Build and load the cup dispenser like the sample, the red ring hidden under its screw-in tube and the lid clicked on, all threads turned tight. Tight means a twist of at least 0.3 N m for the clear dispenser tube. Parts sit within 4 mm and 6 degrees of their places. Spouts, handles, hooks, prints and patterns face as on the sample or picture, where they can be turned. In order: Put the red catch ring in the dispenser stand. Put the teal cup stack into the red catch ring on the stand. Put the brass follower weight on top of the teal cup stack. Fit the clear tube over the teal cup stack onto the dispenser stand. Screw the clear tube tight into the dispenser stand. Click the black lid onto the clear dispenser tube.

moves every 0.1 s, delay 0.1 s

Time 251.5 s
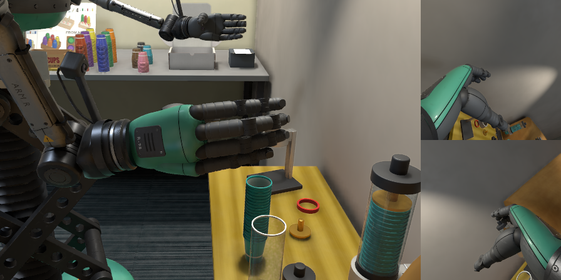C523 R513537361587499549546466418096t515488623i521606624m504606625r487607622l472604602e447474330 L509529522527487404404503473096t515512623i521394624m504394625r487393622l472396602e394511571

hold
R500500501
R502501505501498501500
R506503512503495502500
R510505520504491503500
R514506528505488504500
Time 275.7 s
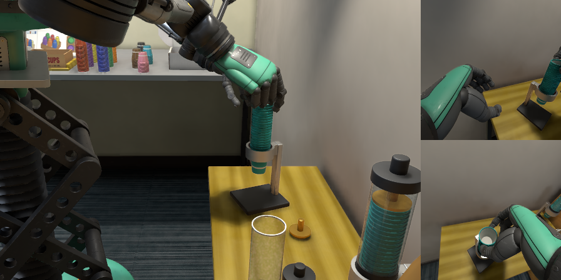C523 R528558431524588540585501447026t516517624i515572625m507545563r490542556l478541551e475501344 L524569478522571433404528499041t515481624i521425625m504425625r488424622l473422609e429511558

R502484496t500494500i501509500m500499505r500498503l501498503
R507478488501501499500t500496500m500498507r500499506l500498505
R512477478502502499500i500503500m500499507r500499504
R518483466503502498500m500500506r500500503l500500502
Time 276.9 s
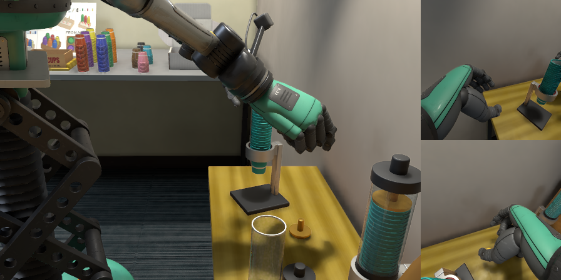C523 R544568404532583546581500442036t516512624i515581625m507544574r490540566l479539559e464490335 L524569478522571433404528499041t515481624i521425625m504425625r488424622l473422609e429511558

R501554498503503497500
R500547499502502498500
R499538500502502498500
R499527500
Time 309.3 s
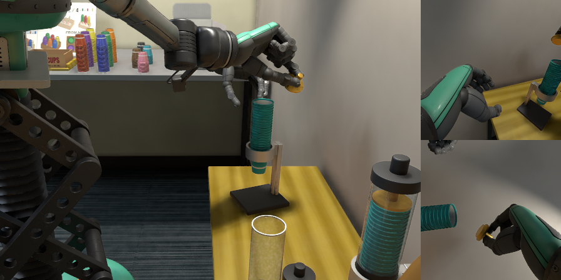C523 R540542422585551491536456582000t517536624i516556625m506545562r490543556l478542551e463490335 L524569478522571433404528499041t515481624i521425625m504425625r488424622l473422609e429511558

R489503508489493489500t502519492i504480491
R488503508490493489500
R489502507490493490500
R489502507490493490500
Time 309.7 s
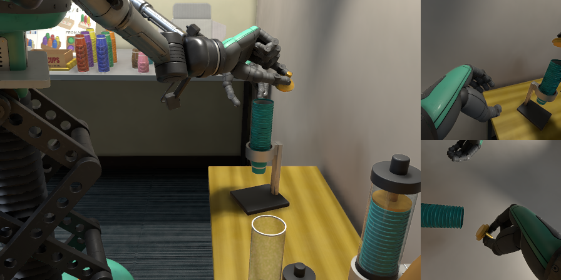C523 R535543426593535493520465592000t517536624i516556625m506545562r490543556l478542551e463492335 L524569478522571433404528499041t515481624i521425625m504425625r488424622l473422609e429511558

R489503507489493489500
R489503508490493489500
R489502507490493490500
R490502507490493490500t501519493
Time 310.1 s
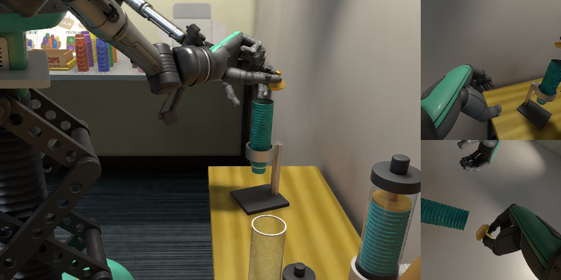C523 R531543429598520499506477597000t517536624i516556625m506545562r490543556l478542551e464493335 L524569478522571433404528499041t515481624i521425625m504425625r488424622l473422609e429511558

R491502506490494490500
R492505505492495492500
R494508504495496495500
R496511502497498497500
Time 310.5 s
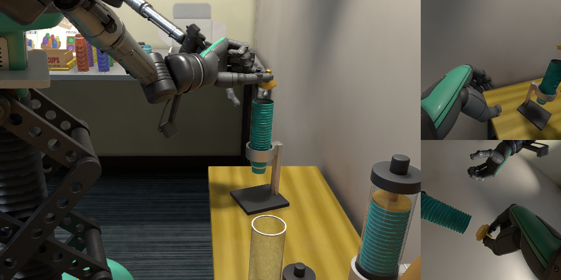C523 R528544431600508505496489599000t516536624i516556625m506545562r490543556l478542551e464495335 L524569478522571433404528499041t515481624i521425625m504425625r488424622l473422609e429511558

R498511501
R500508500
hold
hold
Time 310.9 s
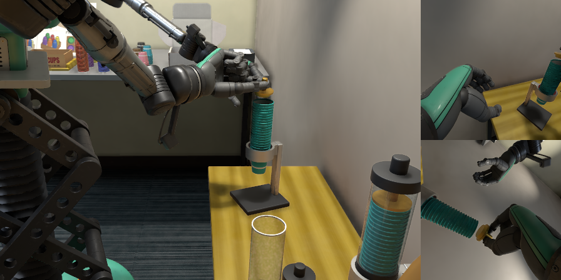C523 R526548432600505507493493600000t516536624i516556625m506545562r490543556l478542551e464498336 L524569478522571433404528499041t515481624i521425625m504425625r488424622l473422609e429511558

hold
R500500500499500499500
R500501500497500498500
R500503500496500498500
R500503500495500498500
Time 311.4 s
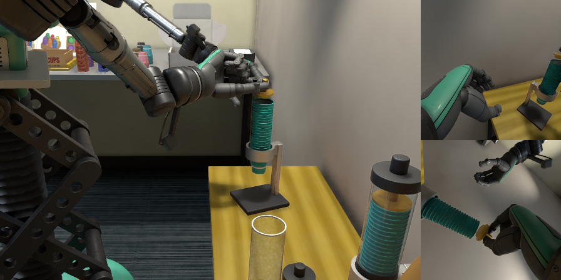C523 R526549432600504507493495600000t516536624i516556625m506545562r490543556l478542551e465498337 L524569478522571433404528499041t515481624i521425625m504425625r488424622l473422609e429511558

R500503500495500497500
R499502500496500497500
R499503499496500497500
R500504499496500497500
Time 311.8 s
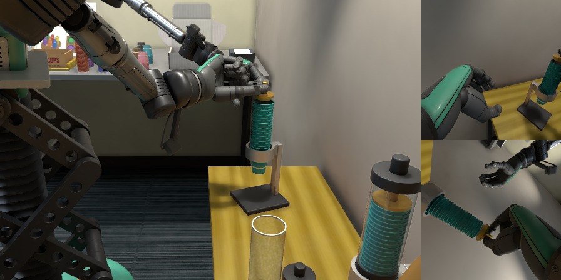C523 R526550432600501507493501600000t516536624i516556625m506545562r490543556l478542551e465499337 L524569478522571433404528499041t515481624i521425625m504425625r488424622l473422609e429511558

R500507500
R500508501t500520492
R499506500
hold
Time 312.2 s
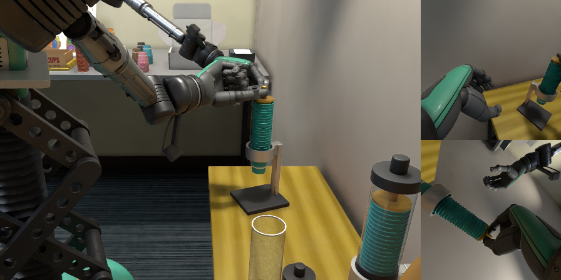C523 R526552432600498507493505600000t516536624i516556625m506545562r490543556l478542551e465501337 L524569478522571433404528499041t515481624i521425625m504425625r488424622l473422609e429511558

hold
hold
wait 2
R500499500t501510497i502489496
Rt499500500i500499500
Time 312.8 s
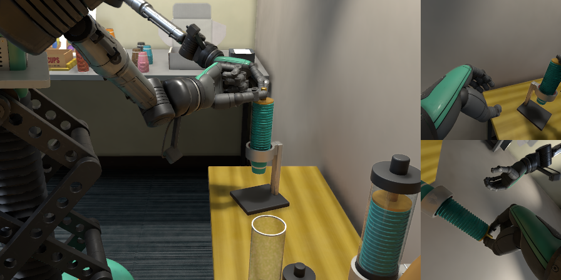C523 R526553432600498507493505600000t515536624i516556625m506545562r490543556l478542551e465501338 L524569478522571433404528499041t515481624i521425625m504425625r488424622l473422609e429511558

R500498500t500499500i500501500
Rt500499500i500501500
R500497500t500498500i500502500
R500497500t500498500i500502500
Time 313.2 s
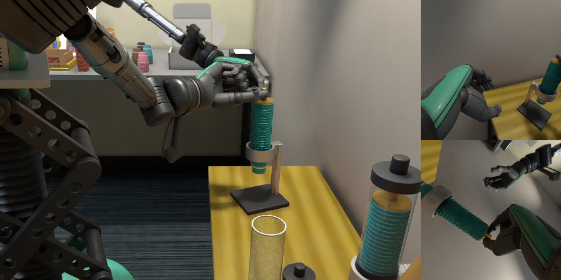C523 R526553432600498507493505600003t516534624i516558626m506545562r490543556l478542551e465501337 L524569478522571433404528499041t515481624i521425625m504425625r488424622l473422609e429511558

R500490500t500491500i499509500m500499504r500498504l501498502
R501483500499500501500t500487500i499514500r500499503l500499503
R505478498498502503500t500483500i499518500m500499508r500498507l501498506
R510477497497503506500t500482500i500518500m500500505r500500504l500499504
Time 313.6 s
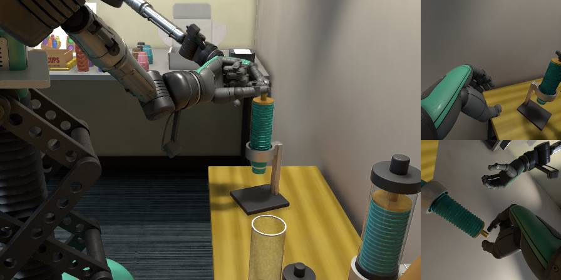C523 R526550432600498507493505600011t515528624i516564626m506544565r490542558l478541552e465498337 L524569478522571433404528499041t515481624i521425625m504425625r488424622l473422609e429511558

R516482494495505511500t500488500i500512500m500500506r500500504l500500502
R521487493492507514500m500500504r500500502l500500502
R524491492491508516500r500500502
R524493491491509517500
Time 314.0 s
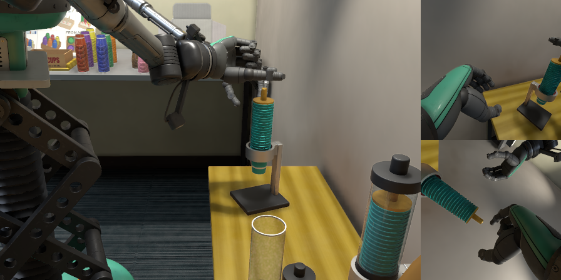C523 R532542430599512500499512599040t515509624i515584626m506544573r490541564l478540557e463491335 L524569478522571433404528499041t515481624i521425625m504425625r488424622l473422609e429511558

R522494489492509518500r500499501l501500501
R519496487492509518500r500499501
R515499482493509519500l500500501
R511502478494509519500r500500501
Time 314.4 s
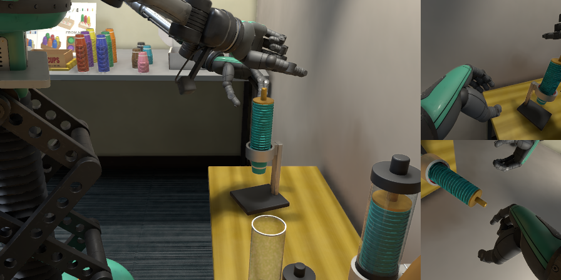C523 R540540426594531487506523597041t515508624i515585626m506544574r490541565l479539559e465490336 L524569478522571433404528499041t515481624i521425625m504425625r488424622l473422609e429511558

R505506473495509519500
R501508469496509519500
R496511465497509519500
R493512462498510519500
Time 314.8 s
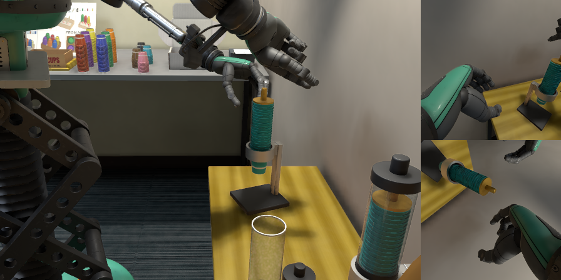C523 R544543414579554471511534594041t515508624i515585626m506544574r490540566l478539559e464488335 L524569478522571433404528499041t515481624i521425625m504425625r488424622l473422609e429511558

R490514460499511518500
R489514459499511518500
R487515460500512518500
R486514460501513518500
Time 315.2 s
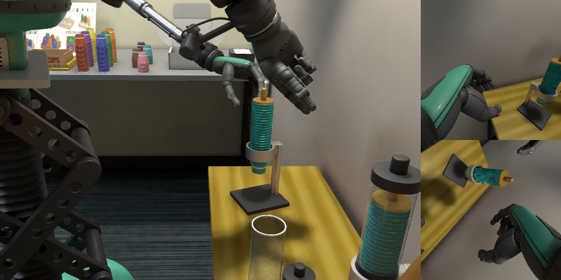C523 R540549398559570460515539591041t515508624i515585626m506544574r490540566l478539559e459482333 L524569478522571433404528499041t515481624i521425625m504425625r488424622l473422609e429511558

R485514460502513517500
R485514461503513516500
R485514464504514515500e489492497
R486512466506514514500e489495497
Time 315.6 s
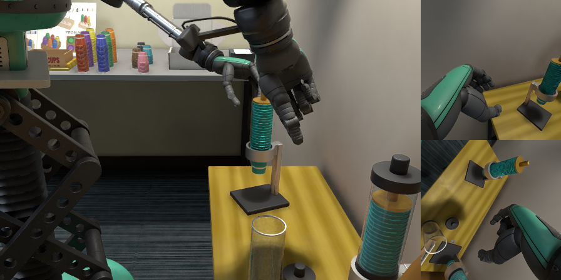C523 R533555382533582454521541589041t515508624i515585626m506544574r490540566l478539559e454477331 L524569478522571433404528499041t515481624i521425625m504425625r488424622l473422609e429511558

R488510470508514513500
R489509473509514512500
R491508479511514511500
R493507483512514510500
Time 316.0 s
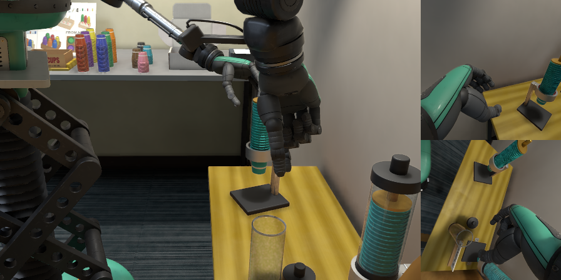C523 R527560370509591459532536588041t515508624i515585626m506544574r490540566l478539559e450475330 L524569478522571433404528499041t515481624i521425625m504425625r488424622l473422609e429511558

R495505486513513509500
R495506487513512508500
R496509490511510506500
R497514493508508505500
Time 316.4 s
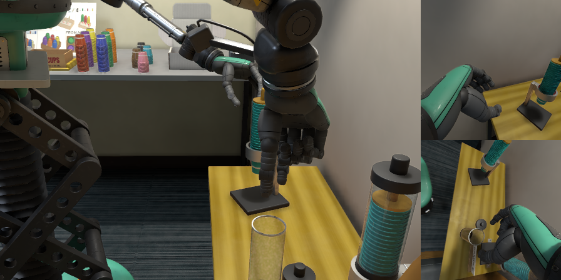C523 R524563364490597476543526586041t515508624i515585626m506544574r490540566l478539559e449474330 L524569478522571433404528499041t515481624i521425625m504425625r488424622l473422609e429511558

R499516496
R499516499502502501500
R500510500
R499504500500500500500
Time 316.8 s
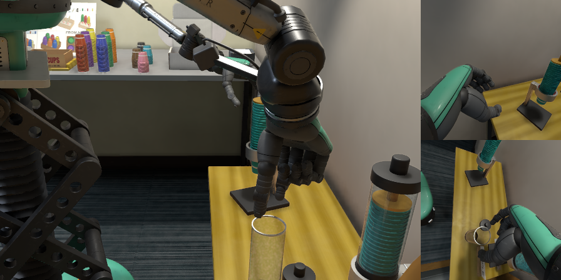C523 R523569362485598484549521585041t515508624i515585626m506544574r490540566l478539559e450477330 L524569478522571433404528499041t515481624i521425625m504425625r488424622l473422609e429511558

hold
hold
hold
R501505501
R501512501
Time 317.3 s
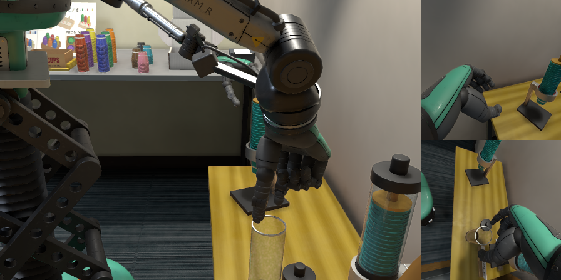C523 R523570362485598484549521585041t515508624i515585626m506544574r490540566l478539559e451477330 L524569478522571433404528499041t515481624i521425625m504425625r488424622l473422609e429511558

R501519501
R501521500
R500519500
R500514500
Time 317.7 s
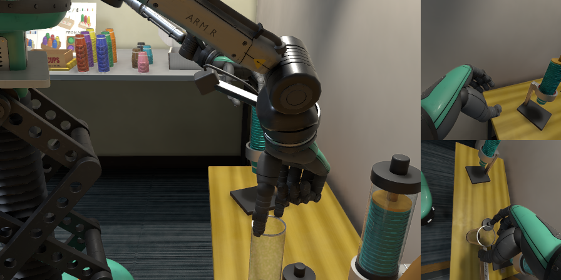C523 R523576362484597484549522585041t515508624i515585626m506544574r490540566l478539559e454480331 L524569478522571433404528499041t515481624i521425625m504425625r488424622l473422609e429511558

hold
R499502500
hold
R500500500
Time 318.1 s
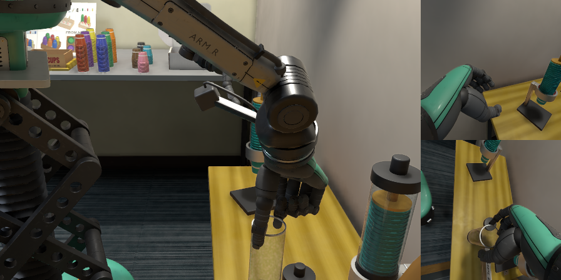C523 R523580362484598484549521585041t515508624i515585626m506544574r490540566l478539559e455481331 L524569478522571433404528499041t515481624i521425625m504425625r488424622l473422609e429511558

hold
Rt500505500i500496500
hold
Rt500505500i500496500
Rt500504500i500495500
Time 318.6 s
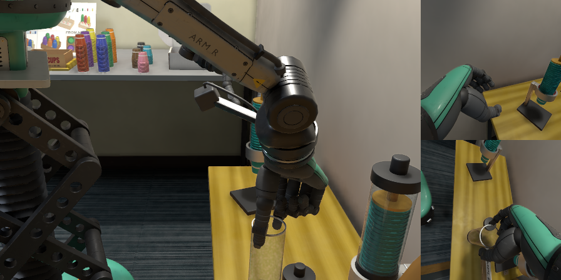C523 R524580362485598484549521585035t516512624i515581626m506544574r490540566l478539559e455481331 L524569478522571433404528499041t515481624i521425625m504425625r488424622l473422609e429511558

Ri500495500
Rt500503500i500495500
Rt500504500i500494500
Rt499500500i500498500
Rt500511499i501488498m500500499r500500499l501500499
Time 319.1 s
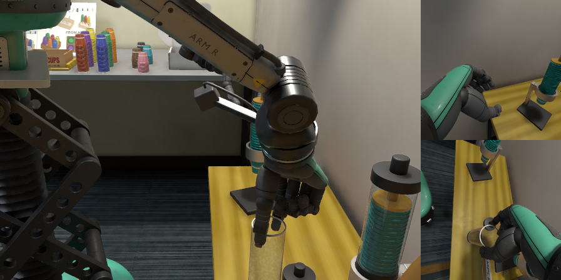C523 R524580362485598484549521585029t515516624i515576626m506544574r490540566l478539559e455481331 L524569478522571433404528499041t515481624i521425625m504425625r488424622l473422609e429511558

Rt502523495i503478494m500500497r500500497l501500497
Rt503531492i504471491
Rm500500497r500500497l501500497
Rt503531491i503470490m500500497r500500497
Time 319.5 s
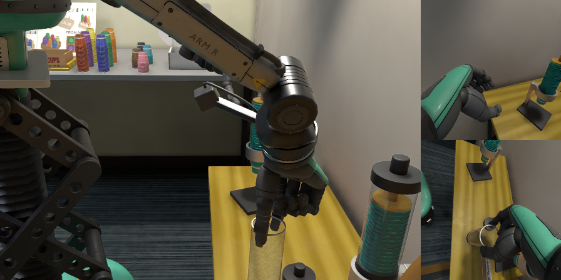C523 R524580362485598484549521585026t515518624i516574625m506544571r490540564l479539557e455481331 L524569478522571433404528499041t515481624i521425625m504425625r488424622l473422609e429511558

Rt503531492m500500497r500500497l500500498
Rm500500497r500500497l500500498
hold
Rm500500497r500501497l500501498
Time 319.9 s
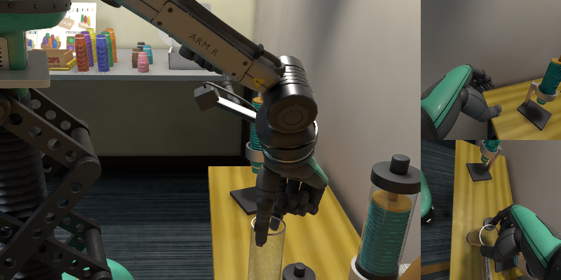C523 R524580362485598484549521585026t515518624i517574625m506544568r490540560l479540554e455481331 L524569478522571433404528499041t515481624i521425625m504425625r488424622l473422609e429511558

R500499500
R500492502500498500500m500500497l500501498
R500484504500496500500t504531491m500501498r499501498
R500478508500492500500
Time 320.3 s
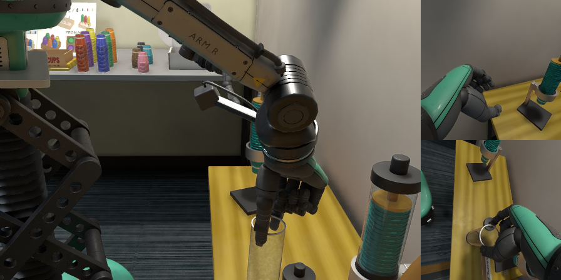C523 R524580362485598484549521585026t515518624i517574625m507544565r490541558l479541552e455481331 L524569478522571433404528499041t515481624i521425625m504425625r488424622l473422609e429511558

R500476512500488500500
R500473517501484500500r500502499l500501499
R501470521501481500500
R501470523501480501500
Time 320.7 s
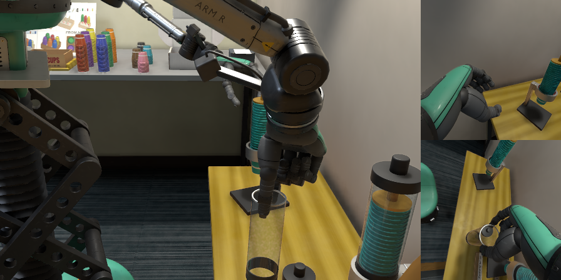C523 R524570367488598482535521591026t516518624i517574625m506545563r490542556l478541551e454479331 L524569478522571433404528499041t515481624i521425625m504425625r488424622l473422609e429511558

R501470524501480501500
R501470524501480500500
R501470525501479500500
R501471526501479501500
